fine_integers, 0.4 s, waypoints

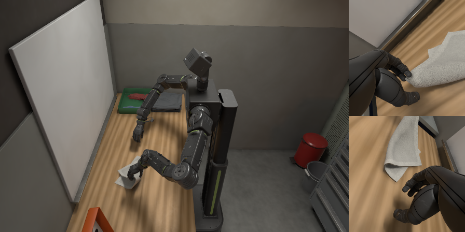R 447 -130 90, -2 0 -100, 35 94 -1, 34, tips 12 16 104, 18 63 105, 3 62 105, -11 63 103, -23 65 92. L 425 266 158, -5 0 -100, -100 1 5, 30, tips 13 -18 105, 17 -60 105, 4 -61 105, -11 -61 102, -23 -63 92. Base. Camera 238 1165 1254, -2 -81 -59, -100 1 2
44666,-13026,8962,-5484,-30701,98,3394,1245,1598,10427,1768,6262,10521,327,6241,10471,-1095,6336,10258,-2299,6450,9176,42504,26620,15809,21863,-22100,-507,2976,1264,-1828,10470,1723,-6049,10526,365,-6080,10521,-1064,-6085,10228,-2349,-6269,9183,0,0,0

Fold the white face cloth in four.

42968,-12925,7727,-529,-31407,-1057,3394,1257,1574,10428,1765,6218,10518,329,6197,10467,-1093,6341,10254,-2296,6417,9175,39670,28856,16335,22262,-22076,55,3039,1285,-1848,10468,1825,-6055,10561,347,-6045,10509,-1061,-6041,10225,-2343,-6237,9183,-3,1,2
